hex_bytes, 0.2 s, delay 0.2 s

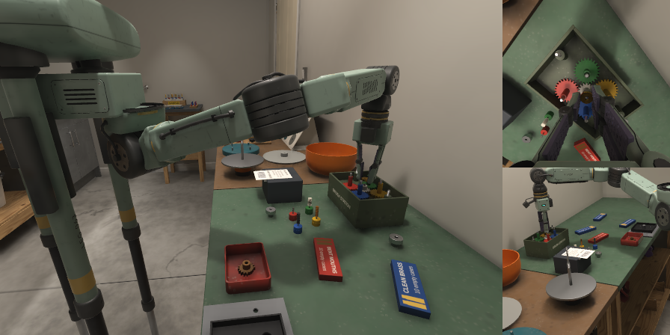R 315 267 659, 0 100 0, 78 0 -63, 19. Base. Camera 382, -1 35 94, 100 2 0

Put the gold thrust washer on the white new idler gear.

7FD7FE82F800800800FF4800800800
